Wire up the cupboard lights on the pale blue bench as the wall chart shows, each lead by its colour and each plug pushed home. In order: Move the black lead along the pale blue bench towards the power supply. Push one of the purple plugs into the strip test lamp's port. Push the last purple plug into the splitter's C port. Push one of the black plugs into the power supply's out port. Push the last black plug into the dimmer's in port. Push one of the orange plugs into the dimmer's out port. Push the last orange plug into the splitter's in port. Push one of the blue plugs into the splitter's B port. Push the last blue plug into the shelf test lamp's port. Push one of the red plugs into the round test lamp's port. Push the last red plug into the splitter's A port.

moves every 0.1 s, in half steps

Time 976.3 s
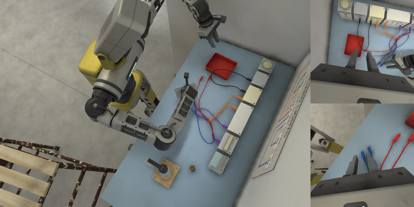C566 R498811402484582555596500528024e477740311 L542757434535590473440500420027e484719509

R497548511500496500500
R496540509
R498528504
R498514501
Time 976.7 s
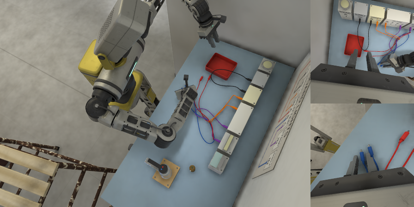C566 R497819404483582555596500529024e476745315 L542757434535590473440500420027e484719509

hold
hold
R501500502500500500497
hold
R500500500500500500476
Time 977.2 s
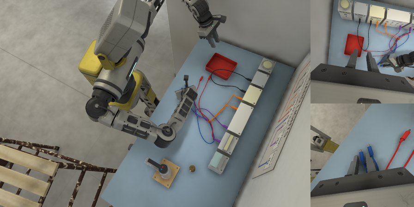C566 R497819404483582555596500529021e476746315 L542757434535590473440500420027e484719509

hold
hold
hold
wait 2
R507492496500508500500
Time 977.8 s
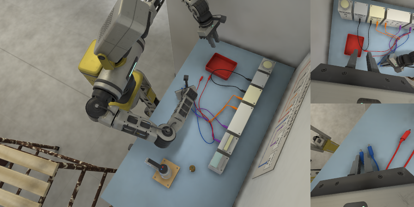C566 R497819404484582555596500529011e476746315 L542757434535590473440500420027e484719509

R514482489500518500500
R524474481502528499500
R529472478500534500500e502462471
R532474476500536500500e502462476
